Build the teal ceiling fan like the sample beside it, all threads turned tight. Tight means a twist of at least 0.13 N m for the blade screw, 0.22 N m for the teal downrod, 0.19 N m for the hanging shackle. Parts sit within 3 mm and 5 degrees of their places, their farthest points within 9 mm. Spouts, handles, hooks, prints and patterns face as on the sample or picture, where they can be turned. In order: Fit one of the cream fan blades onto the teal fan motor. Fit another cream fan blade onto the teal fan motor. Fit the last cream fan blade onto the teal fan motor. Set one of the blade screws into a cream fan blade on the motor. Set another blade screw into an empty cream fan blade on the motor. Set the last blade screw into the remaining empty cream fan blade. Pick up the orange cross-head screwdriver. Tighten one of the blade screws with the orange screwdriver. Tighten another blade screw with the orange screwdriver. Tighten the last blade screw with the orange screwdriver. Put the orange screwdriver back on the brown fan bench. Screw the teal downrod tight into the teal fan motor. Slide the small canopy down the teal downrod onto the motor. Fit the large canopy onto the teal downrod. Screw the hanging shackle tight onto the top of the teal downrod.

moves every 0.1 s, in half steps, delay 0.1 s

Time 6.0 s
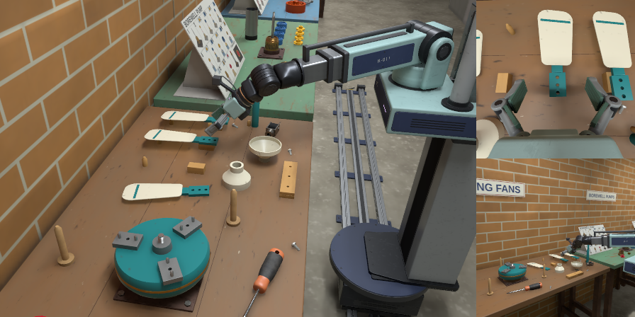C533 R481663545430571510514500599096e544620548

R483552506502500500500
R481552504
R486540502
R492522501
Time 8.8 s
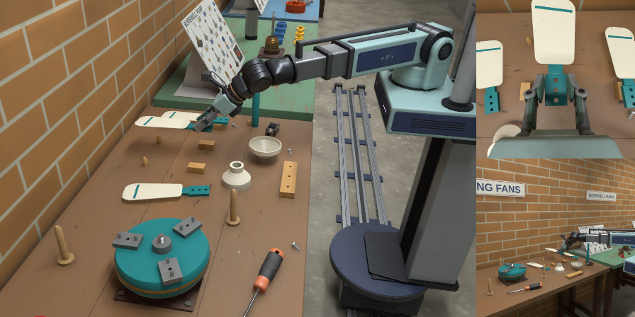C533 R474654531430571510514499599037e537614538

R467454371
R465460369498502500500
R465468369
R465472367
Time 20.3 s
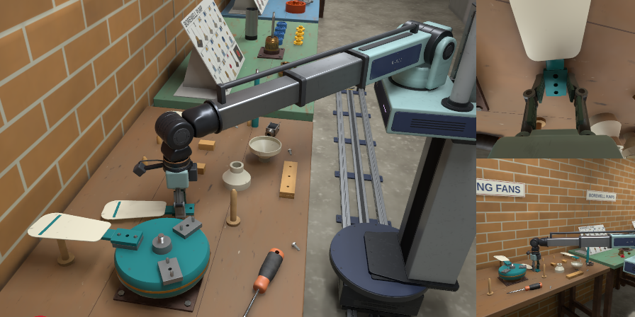C533 R466681466501600502493498600038e486622479

R500478500500502500500
R500466500500506500500
R500462500500512500500
R500460498500522500500
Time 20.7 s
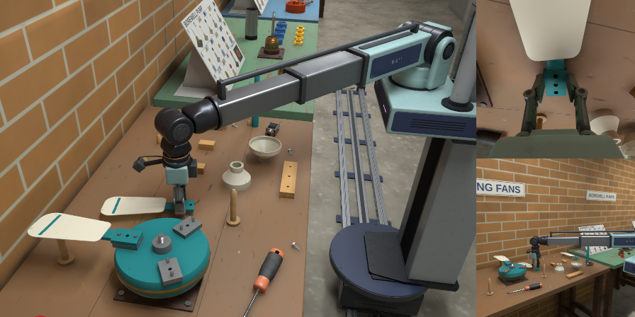C533 R466677466501600502495498600038e486620479

R500460498500532500500
R502460496500540502500
R503460494502544502500
R503460492502546502500
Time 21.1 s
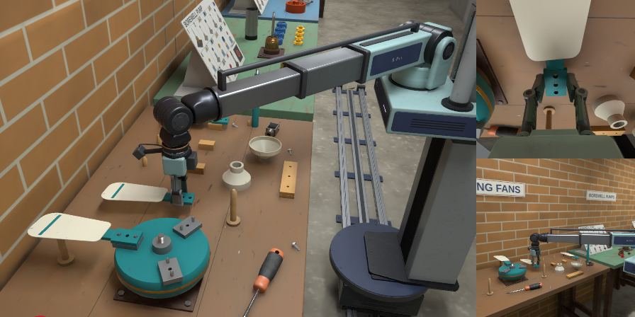C533 R467670466501600502514498599038e486613479

R501460492500548500500
R501460490500548500500
R503462488500548500500
R504462484500546502500
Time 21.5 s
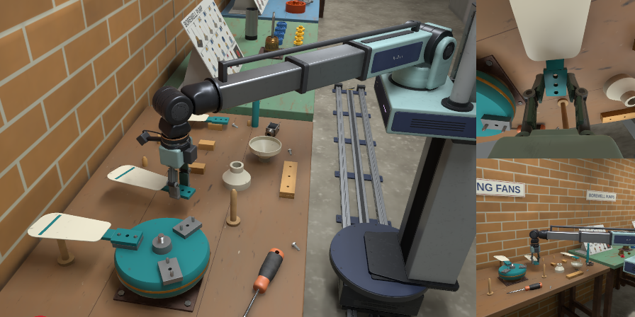C533 R467663465502600502542497591038e487607478

R506464485500546502500
R506464483500548500500
R506466481500548500500
R505468476500548500500
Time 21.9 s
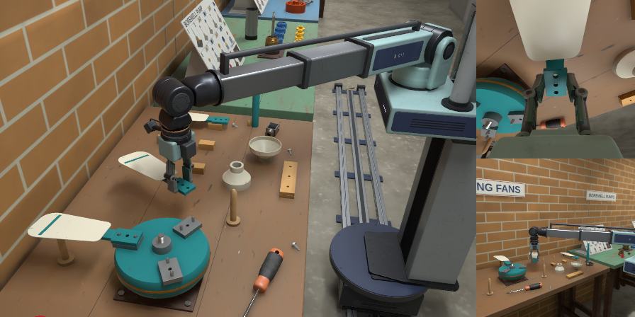C533 R468657462502600502565498576038e487602475

R507470475500546502500
R507472473500548502500
R507474471500548500500
R508476469500548500500
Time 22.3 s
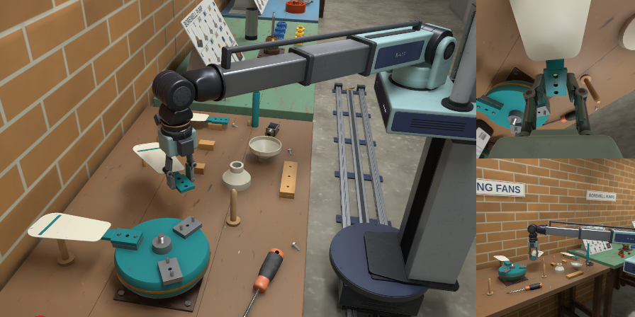C533 R469652457501600501584498554038e488597472

R510478467500546500500
R510480465500546502500
R510482465500548502500
R510484465500548500500
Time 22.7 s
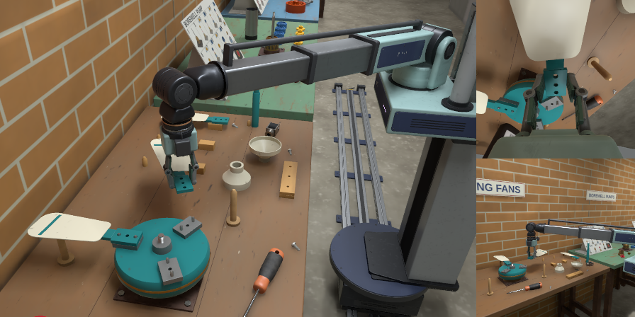C533 R470648452501600501596499529038e489594467

R510488463500548500500
R510490463500546500500
R511492461500546502500
R510492463500548502500
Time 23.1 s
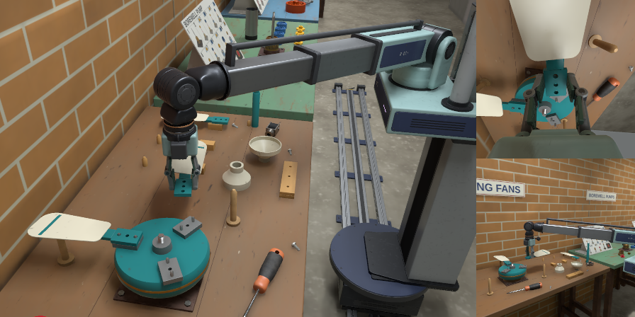C533 R472646445501600501600499501038e491592461

R511494461500548500500
R511496461500548500500
R511498461500546500500
R511500461500546500500
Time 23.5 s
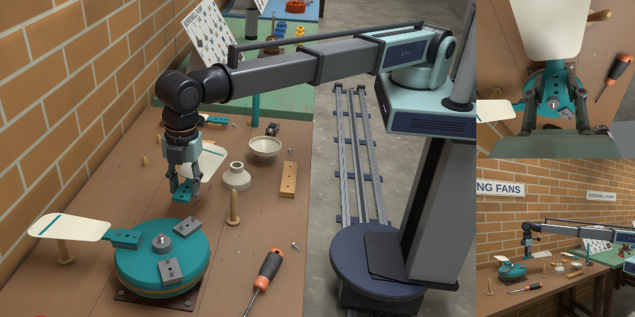C533 R474645439501600500596499473038e492591455

R510502463500546502500
R510506463500546500500
R510508463500542500500
R510514467500532500500
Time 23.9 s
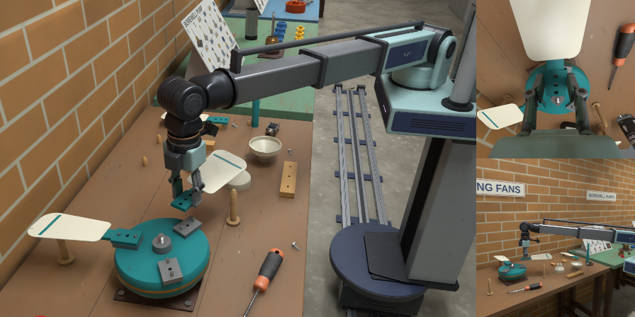C533 R476646432500600500585500448038e494591450

R507522473500522500500
R504528482
R503528492
R500520498
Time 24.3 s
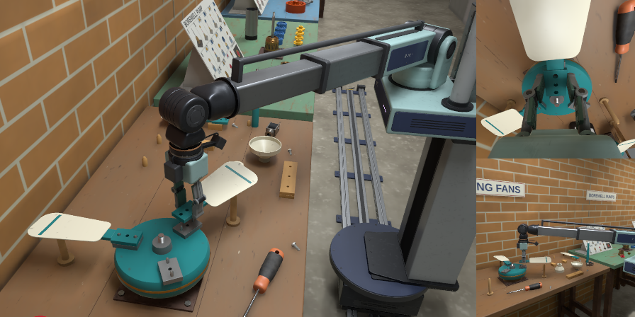C533 R477650428500600500578500437038e495594445

hold
hold
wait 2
R500506500
R500514500
